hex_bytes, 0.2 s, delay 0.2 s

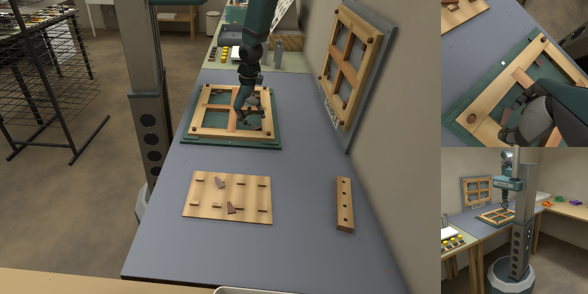R 129 507 812, 60 80 -6, -79 60 8, 26, tips 15 19 124, 15 76 125, 7 44 74. Base. Camera 1366, 1 62 79, 100 -1 0

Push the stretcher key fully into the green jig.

802821846800800800B41800800800800800800800800800800800800
